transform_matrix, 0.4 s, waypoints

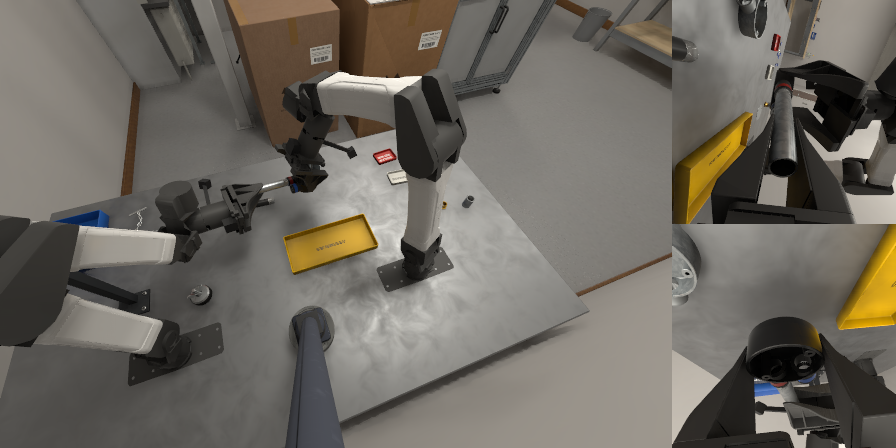R 363 -98 97, -11 51 -85, -98 -19 1, 64. L 357 30 120, 19 -96 -19, 6 -18 98, 19. Camera -96 -22 630, 48 -17 -86, -33 -94 0
right matrix: 0.159 -0.981 -0.109 0.363 -0.838 -0.192 0.511 -0.098 -0.522 0.010 -0.853 0.097; gripper: 0.064
left matrix: 0.980 0.059 0.192 0.357 0.199 -0.178 -0.964 0.030 -0.023 0.982 -0.187 0.120; gripper: 0.019

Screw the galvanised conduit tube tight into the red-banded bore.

right matrix: 0.160 -0.981 -0.107 0.364 -0.841 -0.192 0.506 -0.099 -0.517 0.009 -0.856 0.097; gripper: 0.054
left matrix: 0.640 0.744 0.193 0.356 0.269 0.018 -0.963 0.029 -0.720 0.668 -0.189 0.117; gripper: 0.035
